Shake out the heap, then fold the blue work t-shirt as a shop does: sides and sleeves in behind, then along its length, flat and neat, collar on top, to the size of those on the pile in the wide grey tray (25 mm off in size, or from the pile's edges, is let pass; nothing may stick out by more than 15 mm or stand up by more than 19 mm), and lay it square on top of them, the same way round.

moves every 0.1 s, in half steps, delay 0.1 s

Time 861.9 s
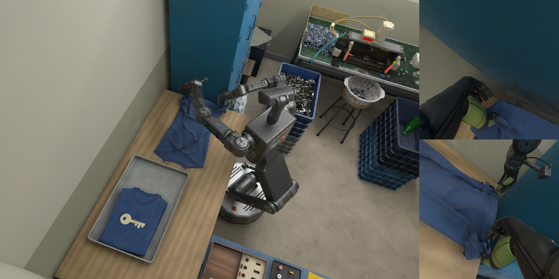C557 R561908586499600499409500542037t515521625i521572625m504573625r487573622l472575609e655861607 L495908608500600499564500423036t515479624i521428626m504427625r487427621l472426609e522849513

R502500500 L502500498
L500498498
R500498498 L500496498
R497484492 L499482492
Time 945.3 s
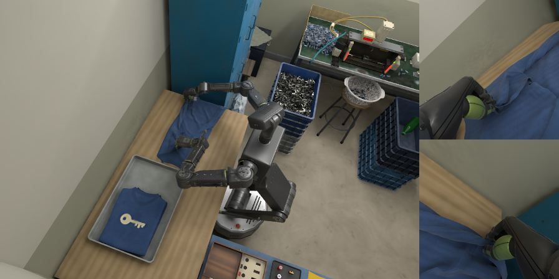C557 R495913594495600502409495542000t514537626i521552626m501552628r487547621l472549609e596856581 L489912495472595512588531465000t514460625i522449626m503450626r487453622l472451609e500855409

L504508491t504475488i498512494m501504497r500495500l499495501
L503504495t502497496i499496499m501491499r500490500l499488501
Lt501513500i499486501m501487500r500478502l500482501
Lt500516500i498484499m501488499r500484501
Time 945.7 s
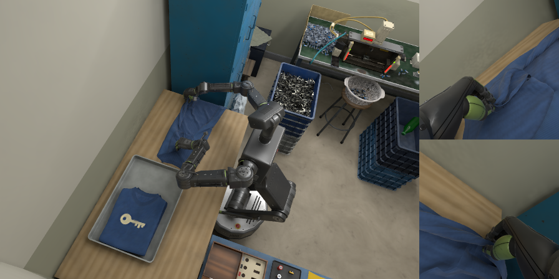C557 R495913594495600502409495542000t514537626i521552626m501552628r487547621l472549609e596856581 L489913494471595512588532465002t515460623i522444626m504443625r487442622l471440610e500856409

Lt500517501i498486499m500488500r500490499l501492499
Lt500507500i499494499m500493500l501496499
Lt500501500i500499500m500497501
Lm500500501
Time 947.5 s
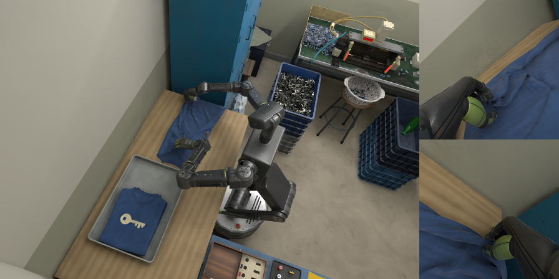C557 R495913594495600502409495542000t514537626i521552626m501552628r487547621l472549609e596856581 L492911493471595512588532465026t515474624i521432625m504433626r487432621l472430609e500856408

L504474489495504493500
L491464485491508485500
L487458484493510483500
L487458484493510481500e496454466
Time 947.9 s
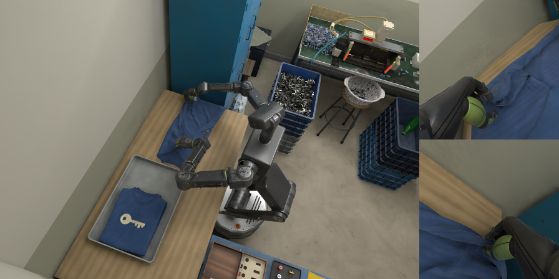C557 R495913594495600502409495542000t514537626i521552626m501552628r487547621l472549609e596856581 L492905490480597509589522459026t515474624i521432625m504433626r487432621l472430609e499850403

L487458486491510481500
L488462488491510483500
L492476491496506491500
L499490494499502496500
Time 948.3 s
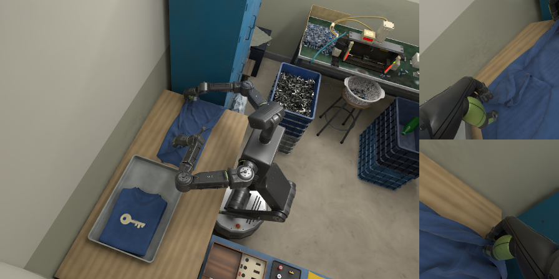C557 R495913594495600502409495542000t514537626i521552626m501552628r487547621l472549609e596856581 L489898488492600505588510453026t515474624i521432625m504433626r487432621l472430609e499843398

hold
hold
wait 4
L502498500
hold
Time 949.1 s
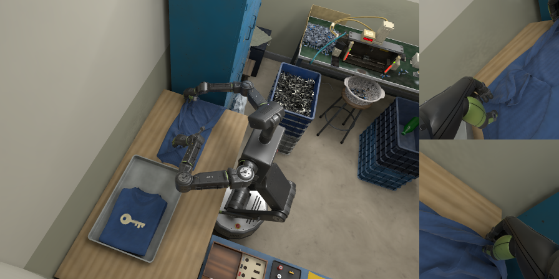C557 R495913594495600502409495542000t514537626i521552626m501552628r487547621l472549609e596856581 L490898488492600505587509452026t515474624i521432625m504433626r487432621l472430609e499843398

L502498498
hold
R498500498
R494508501
R490512502
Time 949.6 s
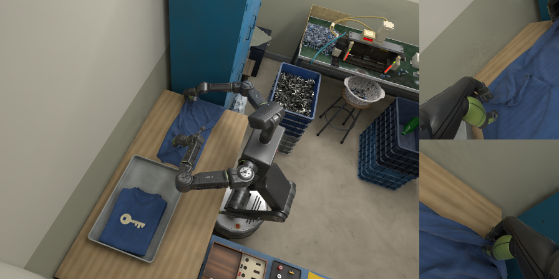C557 R494914594495600502409495542000t514537626i521552626m501552628r487547621l472549609e595856581 L490898488492600505587509452026t515474624i521432625m504433626r487432621l472430609e499843398

R488514502
R490510502t504535483i498484492m503489493r500502501l499502500
R494504501t502516493i499498498m501503498r499512502l499508501
Rt500492499i499510499m501517500r499521501l499520501
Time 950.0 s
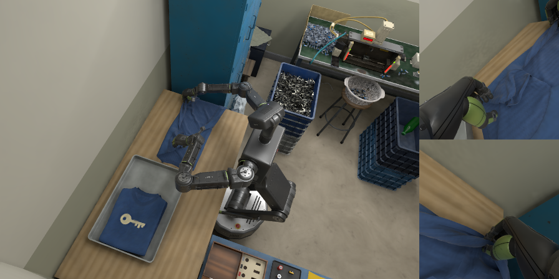C557 R491917595495600502409495542000t516538625i525553626m502553627r487550622l472552610e592858579 L490898488492600505588509452026t515474624i521432625m504433626r487432621l472430609e499843398

R500498500t499483500i498517500m502515499r499522500l500522500
R498498500t500479500i498519499m502514498r501515499l501513499
R498498498t500488500i499513500m502508498l502507499
Ri499505500l501504499
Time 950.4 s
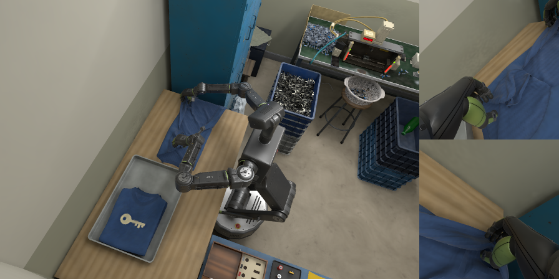C557 R491917595495600502409495542036t515521624i521572625m504570625r487572622l472572610e592858579 L490898488492600505587509452026t515474624i521432625m504433626r487432621l472430609e499843398

R498496498t500501500m500502500
Rt500501500
R498498500502500502500i500499500
hold
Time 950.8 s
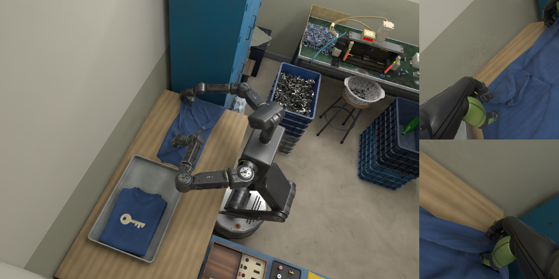C557 R490917595495600503409494542037t515521624i521573625m504572625r487573622l473575609e591858579 L490898488492600505587509452026t515474624i521432625m504433626r487432621l472430609e499843398

R500498498
R498498498
hold
R498496498
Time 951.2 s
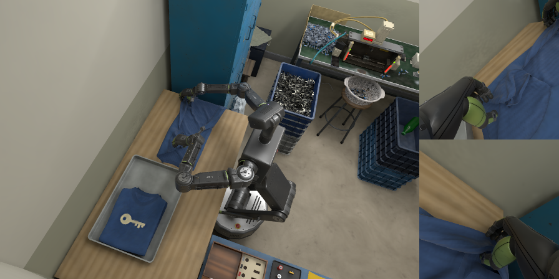C557 R490917596495600503409494542036t515521624i521572625m504572625r487573622l473575609e591858579 L490898488492600505587509452026t515474624i521432625m504433626r487432621l472430609e499843398

hold
R500498500
R500498500
R500494498 L489498498500508500500
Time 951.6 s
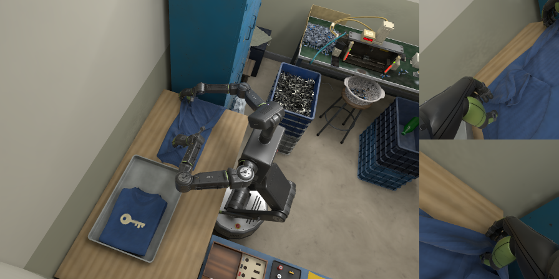C557 R489917596495600503409494542036t515521624i521572625m504572625r487573622l473575609e590858578 L490898488492600505587509452026t515474624i521432625m504433626r487432621l472430609e499843398

R499486496 L468494493500518500500
R501480494500500502500 L454492490498526498500
R503478493 L449492489498530498500
R503478493 L448492491500530498500
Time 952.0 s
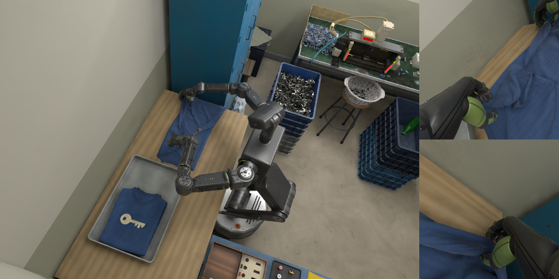C557 R489914595494600503409493542036t515521624i521572625m504572625r487573622l473575609e591857579 L481897487494600504578507438026t515474624i521432625m504433626r487432621l472430609e500841392

R501478494 L448490491500528498500
R501478494 L450490491498528498500e501486486
R503478493e498494500 L450492491498530498500e501486494
R503482493e498490502 L460494493500524500500e502492498
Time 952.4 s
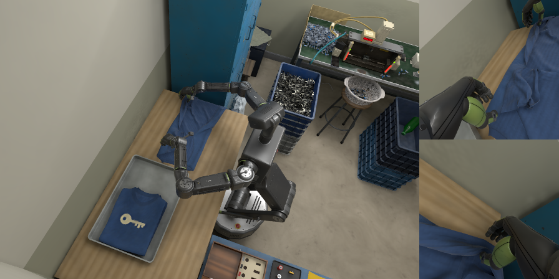C557 R489910594494600503409493542036t515521624i521572625m504572625r487573622l473575609e591855579 L470896485497600504563505422026t515474624i521432625m504433626r487432621l472430609e501839389

L483496495
hold
R502496500
hold
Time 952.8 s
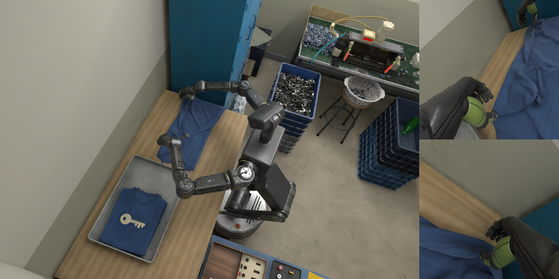C557 R489909594494600503409493542036t515521624i521572625m504572625r487573622l473575609e591854580 L467895485497600505559506419026t515474624i521432625m504433626r487432621l472430609e501838388

hold
R508492464500488498500t500505500i500496500m500495500r500495500l500495500 L488498500500508500500
R514486430499474496500 L476498502498518500500
R518482418499468496500i500496500m500495500r500495500l500495500 L470498501498522500500
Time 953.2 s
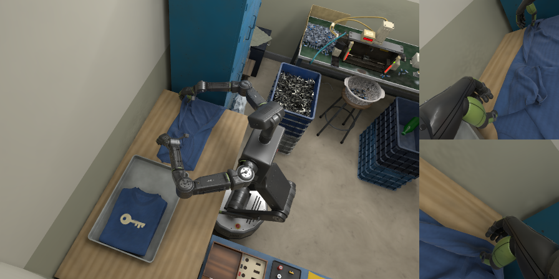C557 R491908587495600502406494533030t515525624i521569625m504569625r487569622l472571609e593854581 L465895485497600504554505416026t515474624i521432625m504433626r487432621l472430609e500839389

R516484420500468498500t500503500i500499500m500499500 L472498501498520498500
R516484420500468498500t501511497i500494499m500498499 L472498501498520498500
R516486418499468496500t500503499i500498500m500499500 L472498501498522500500
R516484420499468496500t500509498i500495499m500497499 L472498501498522500500
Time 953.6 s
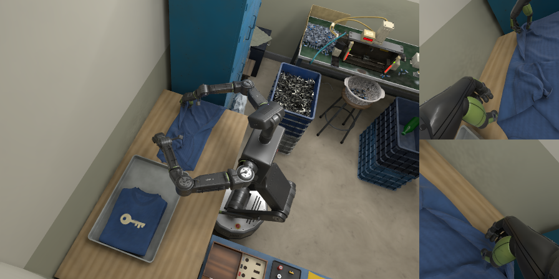C557 R494905570496600502401496510018t516532623i521565625m504566625r487567622l472569609e596853582 L458895485499600503540503408026t515474624i521432625m504433626r487432621l472430609e500840393

R516484420499468496500t499498501i500501500m500501500e498492500 L472498501498520500500
R516484420497470496500t499495502i500502501m500501501e492486499 L472498501498520500500
R516484420497470496500m500501501e491494497 L472498501498520500500
R516484420499468496500t500496501e485498495 L472498501496520501500
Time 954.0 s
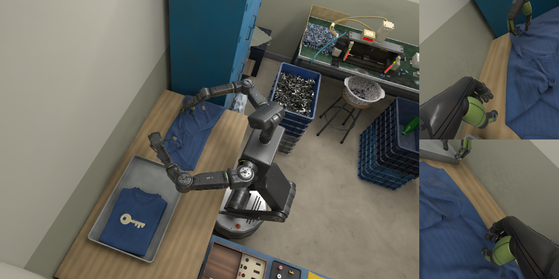C557 R498902553499600501401499486023t515529624i521566626m504567625r487567622l472569609e595851582 L452896486500600501525501403026t515474624i521432625m504433626r487432621l472430609e499843399

R516486418499468496500e478498492 L474498503498520500500
R505494416500468498500e469500487 L486500501498514500500
R493502416500470500500
R489504415498470500500 L502496498500500500500
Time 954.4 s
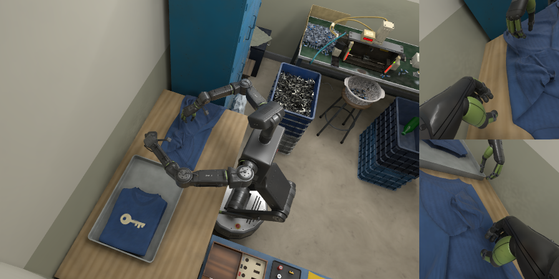C557 R499901535500600501407500463024t515528625i521567626m504566625r487567622l472569609e589852579 L448896486500600500516500401026t515474624i521432625m504433626r487432621l472430609e498844405

R489506415498470500500
R489506417500470500500
R487506417500470500500
R489506417500470500500
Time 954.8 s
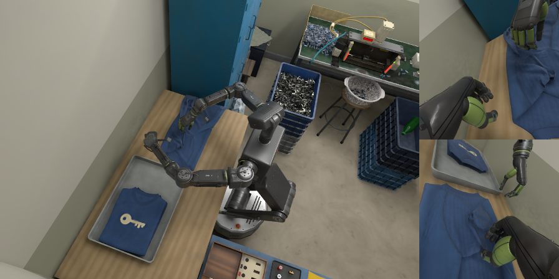C557 R496903517500600500418501443024t515527625i521567626m504566625r487567622l472569609e579854573 L448896486500600500516500401026t515474624i521432625m504433626r487432621l472430609e498844405

R489506417500470500500
R489504417500470500500e450504458
R490504423498472502500e454506458
R493502452498482502500e473506472
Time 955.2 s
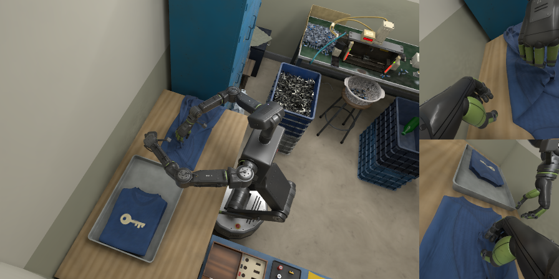C557 R494904499500600500433501426024t515527625i521567626m504566625r487567622l472569609e569856564 L448896486500600500516500401026t515474624i521432625m504433626r487432621l472430609e498844405

hold
R502498502500500500500
hold
hold
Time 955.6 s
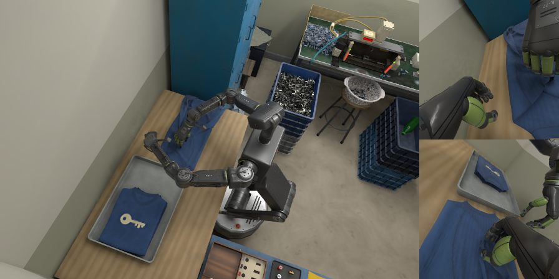C557 R494905497500600500435500424024t515527625i521567626m504566625r487567622l472569609e568856563 L448896486500600500516500401026t515474624i521432625m504433626r487432621l472430609e498844405

hold
hold
R502498502 L504496501
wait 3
R497508492500494500500t500501500i500499500m500499500r500499500l500499500
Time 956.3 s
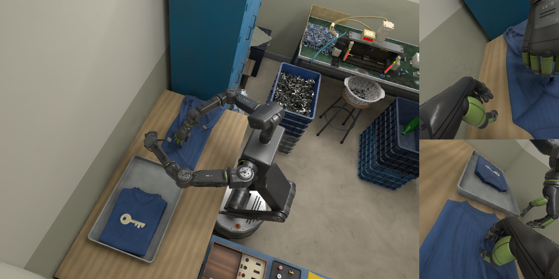C557 R494905497500600500435500424024t515527625i521567626m504566625r487567622l472569609e568856563 L448895486500600500516500401026t515474624i521432625m504433626r487432621l472430609e498844405

R489520484500490500500
R484524480500486502500
R486524480500486502500
R494520489
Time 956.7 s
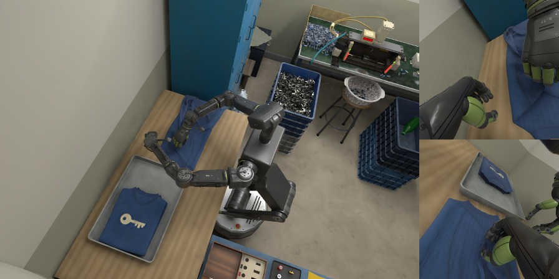C557 R490910493500600500442500418023t515528625i521566626m504565625r487566622l472568609e564859558 L448896486500600500516500401026t515474624i521432625m504433626r487432621l472430609e498844405

R500516498
R502514500
R502516500
R502516502
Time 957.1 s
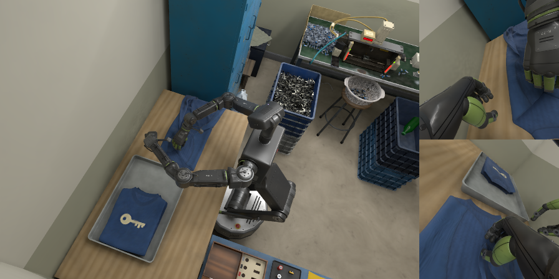C557 R490914492500600500443500418022t515528625i521566626m504565625r487566622l472568609e564861557 L448895486500600500516500401026t515474624i521432625m504433626r487432621l472430609e498844405

R502512502
R502506500
hold
hold
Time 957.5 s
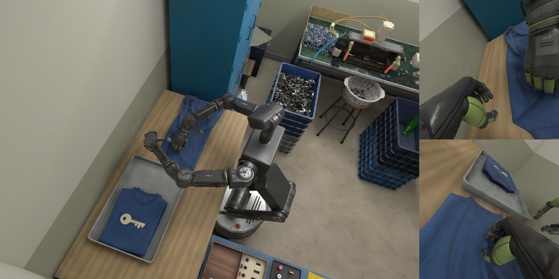C557 R490916492500600500443500418022t515528625i521566626m504565625r487566622l472568609e564862557 L448895486500600500516500401026t515474624i521432625m504433626r487432621l472430609e498844405

hold
Rt500505500i500494500m500495500r500495500l500495500
hold
Rt500505500i500493500m500495500r500495500l500495500
R502498502t500505500i500493500m500495500r500495500l500495500
Rt500505500i500493500m500495500r500495500l500495500
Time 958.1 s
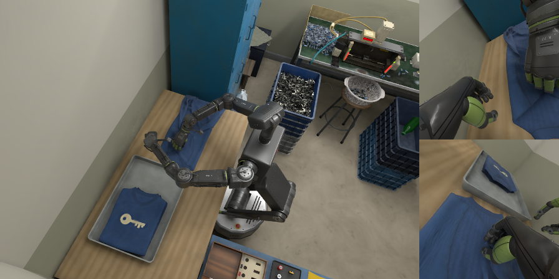C557 R490916493500600500443500418012t515533625i521559626m504560625r487560622l472563609e564863557 L448895486500600500516500401026t515474624i521432625m504433626r487432621l472430609e498844405

Rt500505500i500493500m500495500r500495500l500495500
Rt500505500i500493499m500494500r500494500l500495500
Rt500506500i500493498m500494500r500494500l500495500
Rt500507499m500494499r500494500l500495500
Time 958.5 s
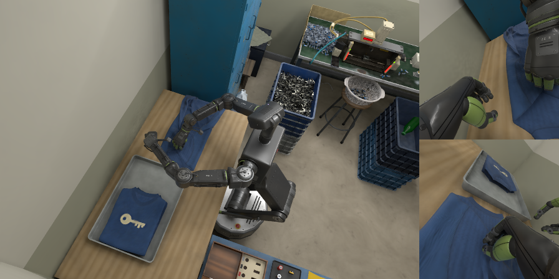C557 R490916493500600500443500418001t515537625i521552626m504554626r487554622l472556609e564863557 L448895486500600500516500401026t515474624i521432625m504433626r487432621l472430609e498844405

Rt500508499m500493499r500494500l501495500
Rt501511496i499494498m500497498l501495500
Rt502523491i498487495m501494497
Rt504535483i497480491m501492495
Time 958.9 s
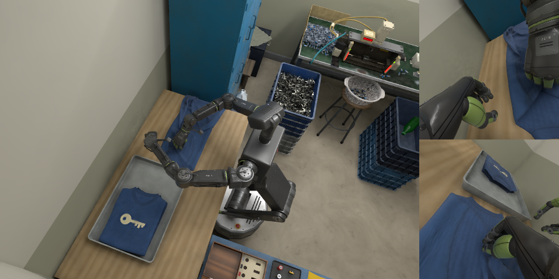C557 R490916493500600500443500418000t515539626i522552626m504550626r487548622l473550609e564863557 L448895486500600500516500401026t515474624i521432625m504433626r487432621l472430609e498844405

Rt504537481i497478490m501490495
Rt504537481
hold
hold
R504498501
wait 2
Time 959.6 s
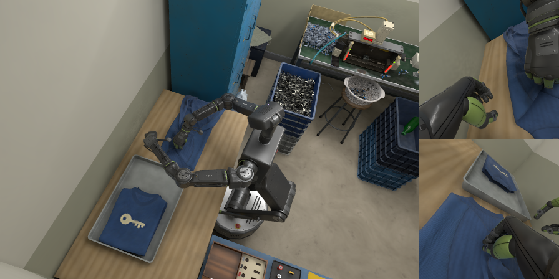C557 R490916493500600500443500418000t515539625i521551626m504550626r487547622l473549609e564863557 L448895486500600500516500401026t515474624i521432625m504433626r487432621l472430609e498844405

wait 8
R504496501
R508492501
R510488498
R510486498
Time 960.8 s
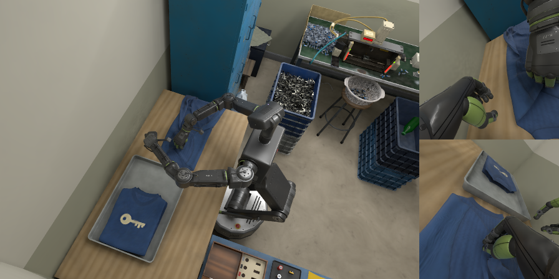C557 R491915493500600500443500418000t515540625i521551626m504550626r487547622l473549609e565862558 L448895486500600500516500401026t515474624i521432625m504433626r487432621l472430609e498844405

R512488500
R518492499
R522496498
R524498498
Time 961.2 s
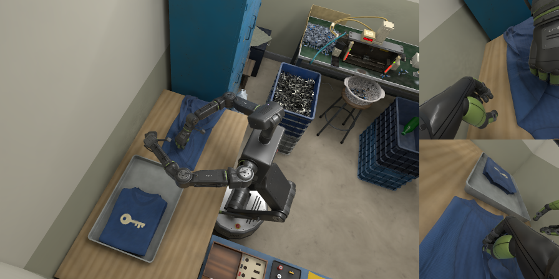C557 R494913492500600500443500418000t515540625i521551626m504550626r487547622l473549609e566862560 L448895486500600500516500401026t515474624i521432625m504433626r487432621l472430609e498844405

R524498498
R522498498
R518498497e505496507
Re501494504
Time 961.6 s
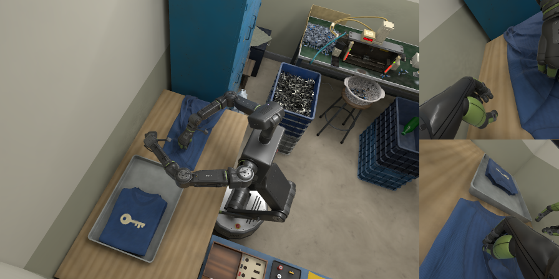C557 R498913492500600500443500418000t515540625i521551626m504550626r487547622l473549609e568861562 L448895486500600500516500401026t515474624i521432625m504433626r487432621l472430609e498844405

hold
hold
hold
hold
L523516504500506500500m500501500r500503500l500503500
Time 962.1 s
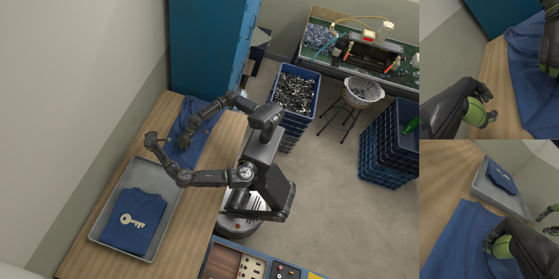C557 R498913492500600500443500418000t515540625i521551626m504550626r487547622l473549609e568861562 L448895486500600500516500401026t515474624i521432625m504433626r487432621l472430609e498844405

L544534508500512500500t501492498i500504499m500503499
L550540509500516502500t500497500i500503500m500503500
L550540509500516502500t501492498i500504499m500502499
L550540509500516500500t500501501i500501501m500501500e502516498
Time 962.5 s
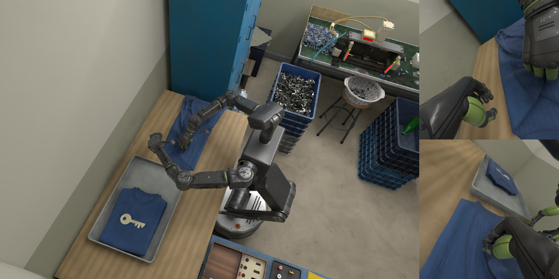C557 R498913492500600500443500418000t515540625i521551626m504550626r487547622l473549609e568861562 L458904488499600500505500400018t515469623i521436625m504436625r487435621l472433609e499849402

L546538508500514500500t500494498i500503499m500502499
L531530505500508500500t499504501i500498500m500499500
L516524501t499503501i500499500
L506518501m500499501
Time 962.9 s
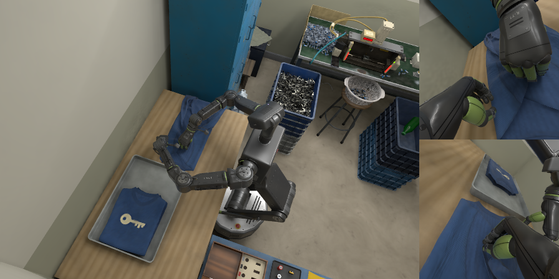C557 R498913492500600500443500418000t515540625i521551626m504550626r487547622l473549609e568861562 L464911489500600500499500400017t515468623i521436624m504436625r487435621l472433609e499851401

L504518501i500500501
L504518501
L506516501
L504510501
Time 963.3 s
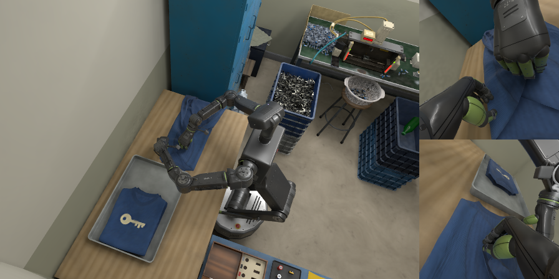C557 R498913492500600500443500418000t515540625i521551626m504550626r487547622l473549609e568861562 L465915490500600500499500400020t515471624i521435626m504436625r487435621l472433609e500854402

L504502499
hold
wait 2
L502498500
L502500500
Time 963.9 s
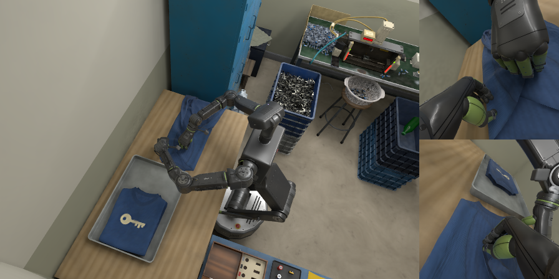C557 R498913492500600500443500418000t515540625i521551626m504550626r487547622l473549609e568861562 L465916489500600500499500400020t515471624i521436626m504436625r487435621l472433609e500854402

hold
L502500502
L502500502
L502500500
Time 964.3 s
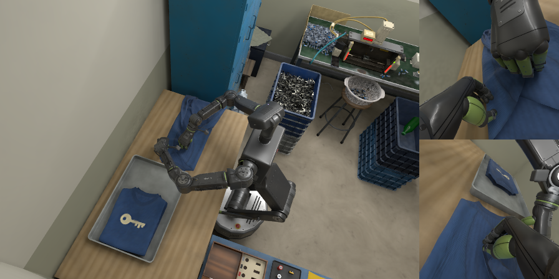C557 R498913492500600500443500418000t515540625i521551626m504550626r487547622l473549609e568861562 L465917490500600500499500400020t515471624i521436626m504436625r487435621l472433609e500854402

L502500500
L502500500
L502500500
L502500500
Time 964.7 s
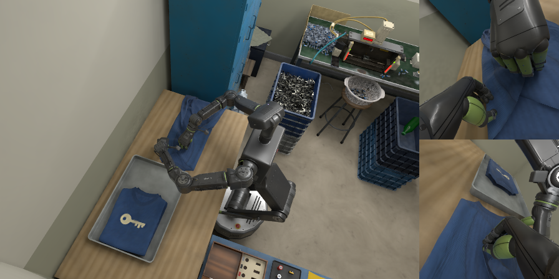C557 R498913492500600500443500418000t515540625i521551626m504550626r487547622l473549609e568861562 L465917489500600500499500400020t515471624i521436626m504436625r487435621l472433609e500855402

hold
hold
R512498500
R520498498500504500500 Lm499500500
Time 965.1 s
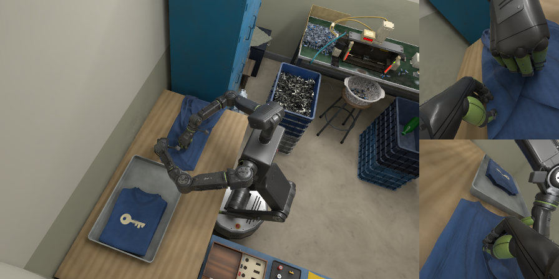C557 R499913492500600500443500418000t515540625i521551626m504550626r487547622l473549609e569861562 L465917489500600500499500400020t515471624i521436626m504436625r487435621l472433609e500855402

R524500498 L504500501
R526498497498504500500
R526498497498504498500
R524500498500504500500
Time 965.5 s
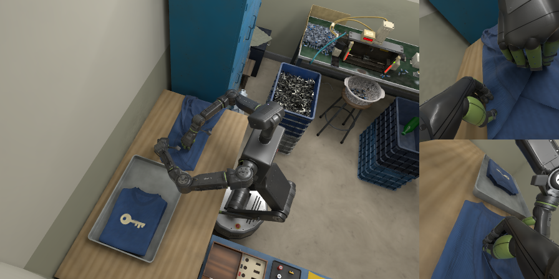C557 R504913491500600499440499420000t515540625i521551626m504550626r487547622l473549609e571861565 L465918490500600500499500400020t515471624i521436626m503436625r487435621l472433609e500855402

R524500498500504500500
R522498498500504500500 L502500498
R516498499 Lm501500500
hold
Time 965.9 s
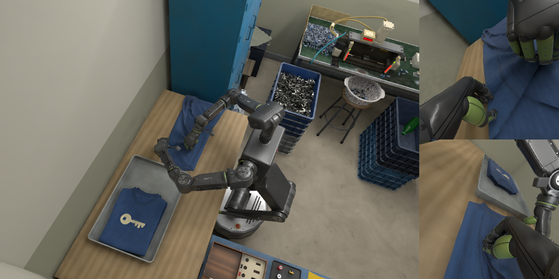C557 R508914491500600500438499422000t515540625i521551626m504550626r487547622l473549609e574861567 L465918489500600500499500400020t515471624i521436626m504436625r487435621l472433609e500855402

hold
hold
L502500500
hold
hold
hold
L502500500t501500500m499500500
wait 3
